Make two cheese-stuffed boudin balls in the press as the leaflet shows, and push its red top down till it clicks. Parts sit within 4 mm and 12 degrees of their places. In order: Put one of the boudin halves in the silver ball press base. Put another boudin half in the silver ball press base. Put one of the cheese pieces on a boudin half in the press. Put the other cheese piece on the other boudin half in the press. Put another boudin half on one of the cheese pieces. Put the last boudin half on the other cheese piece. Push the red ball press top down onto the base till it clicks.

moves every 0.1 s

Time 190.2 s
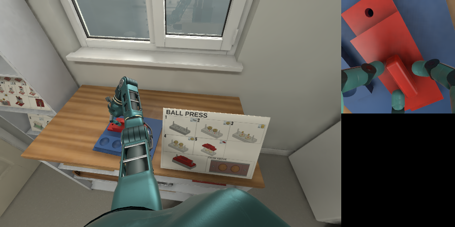C549 R438655368500600500594500535042t500471652i526515652m475515652e471605310 E455549

hold
hold
Rt500503500i498499500m502499500
Rt500508500i493496500m507496500
Rt500512500i490494500m510494500
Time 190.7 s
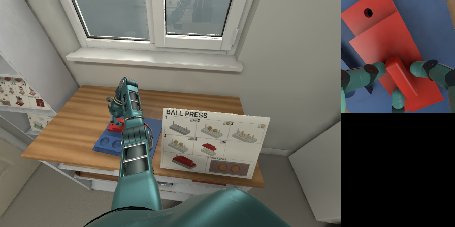C549 R438655368500600500594500535033t500476652i522513652m478513653e471605310 E455549

Rt500512500i490494500m510494500
Rt500502499i498499499m503498498
Rt500505496i493496495m508495495
Rt500510493i486492490m514492490
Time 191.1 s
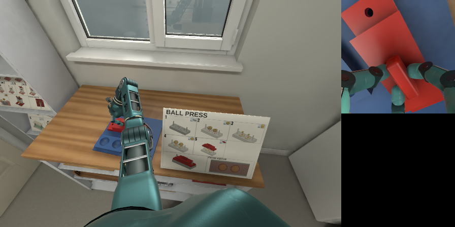C549 R438655368500600500594500535023t500481651i518511652m483510651e471605310 E455549

Ri485491491m513493492
Rt500510496i483490492m513493494
Ri483490492
Ri483490491m511494495
hold
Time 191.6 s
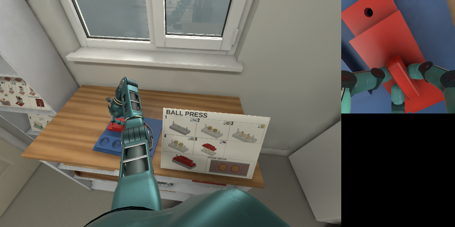C549 R438655368500600500594500535019t500484650i518511652m486508650e471605310 E455549

Ri482489490m511495494
R500498500m511495494
R500491500m511495495
R500481500i482489490m511496495
R503469503500503500500t500509496i479488488m514495493
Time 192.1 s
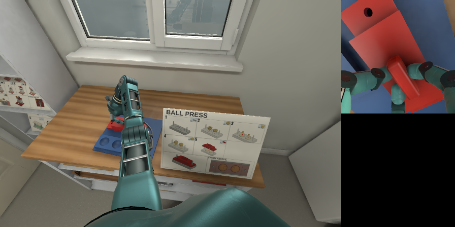C549 R438653368500600500594500535019t500484650i519511652m486508650e471605311 E455549

R506461506500506500500t501511495i477486486m516493491
R512456511500509500500t500514493m519489488
R517454515500512500500
R521455517500514500500
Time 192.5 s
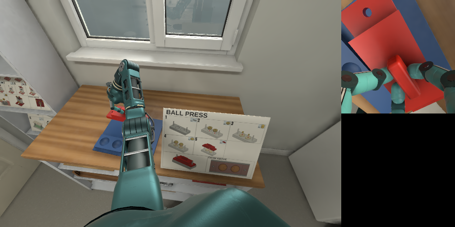C549 R443634372500600500598500522016t500486650i519511652m488507650e474597315 E455549

R524456517500516500500
R526456515500517500500m516491489
R527456513500517500500
R528457512500517500500
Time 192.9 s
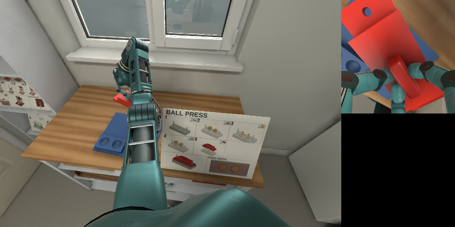C549 R454615379500600500600500497015t500487649i519511652m489506650e480586320 E455549

R528458511500517500500
R529457510501518499500
R529457510502518499500
R528458509502517499500
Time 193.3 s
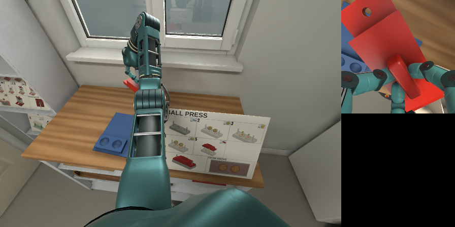C549 R466596384500600500595500470015t500487649i519511652m489506649e486574322 E455549

R526460508503515499500
R520468506503512499500
R514479504502508499500
R507489503501504499500
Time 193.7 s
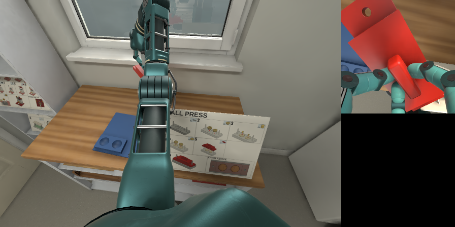C549 R475584387501600503589500454015t500487649i519511652m489506649e490564323 E455549

R502496501
hold
hold
hold
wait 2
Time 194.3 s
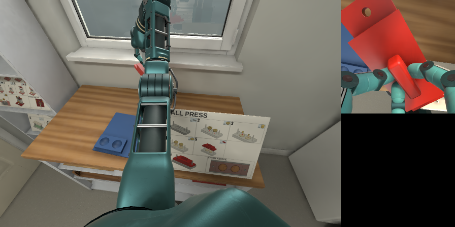C549 R476582387502600503588500452015t500487649i519511652m489506649e491563323 E455549

R500498499
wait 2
R500499499
hold
B498500503
B494500508
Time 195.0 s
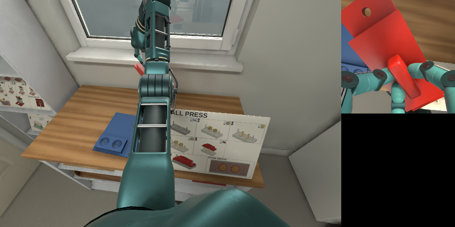C549 R476582387502600503588500452015t500487649i519511652m489506649e491563323 E455549

B489500514
B485500521
R500497498501500500500 B480499527
B476499533
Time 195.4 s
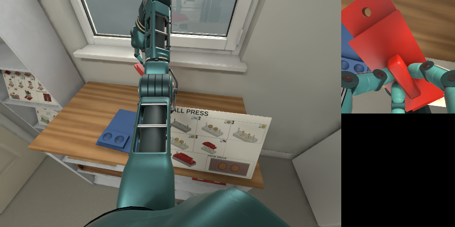C549 R476582387502600504588500452015t500487649i519511652m489506649e491563323 E455549

B472499537
B468499542
R500498498 B464498548
B460498553
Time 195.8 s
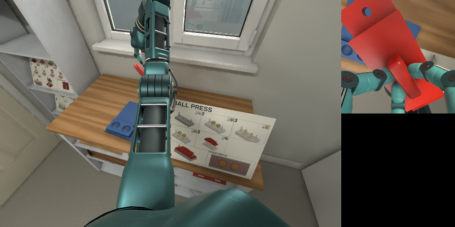C549 R476582387502600504588500452015t500487649i519511652m489506649e490563323 E455549

B457497556
B454497560
B450497563
B447496566
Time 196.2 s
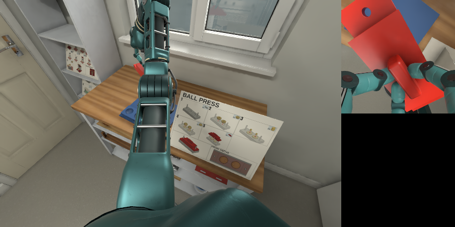C549 R476582387502600504588500452015t500487649i519511652m489506649e491563323 E455549

B444496571
B442495572
B440495574
R500499500 B439495575
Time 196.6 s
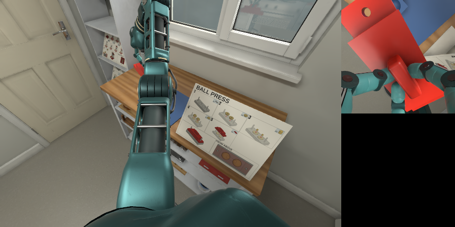C549 R476582387502600504588500452015t500487649i519511652m489506649e490564320 E455549

B437495577
B435494580
B433494581
R500498498 B433494581
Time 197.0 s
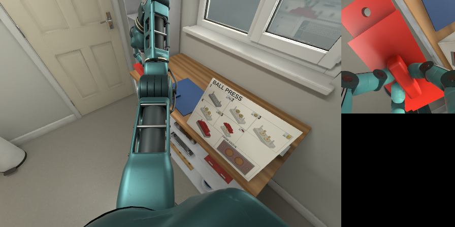C549 R476582387502600504588500452015t500487649i519511652m489506649e490563320 E455549

B433494582
R501499500 B433494582
B432494582
B432494582
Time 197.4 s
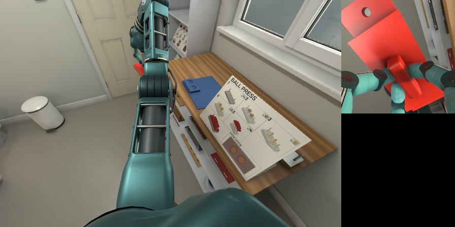C549 R476582387502600504588500452015t500487649i519511652m489506649e490564323 E455549

B433494582
B435494580
B436494578
B438495576
